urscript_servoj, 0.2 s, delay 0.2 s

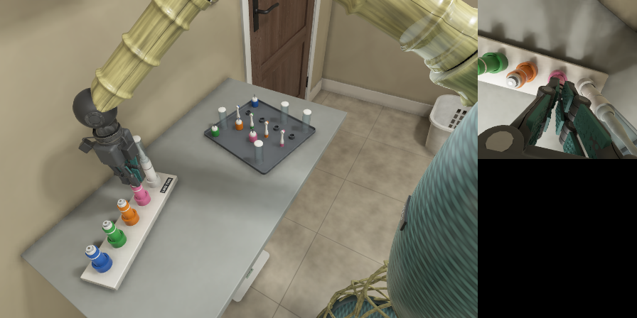R joints 121 -1 33 81 -36 -51 33, 829 59 125, 0 0 -100, 19 -98 0, 8. Torso joints 663. Base. Camera 290 367 724, 37 -59 -72, -88 -46 -7
servoj([2.1193, -0.0117, 0.5732, 1.4086, -0.6251, -0.8974, 0.5699])
rq_move(238)
set_torso([0.663])
set_base([0.000, 0.000, 0.0000])

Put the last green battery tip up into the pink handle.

servoj([2.1131, -0.0127, 0.5706, 1.4096, -0.6287, -0.8892, 0.5718])
rq_move(255)
set_base([0.000, 0.000, 0.0001])
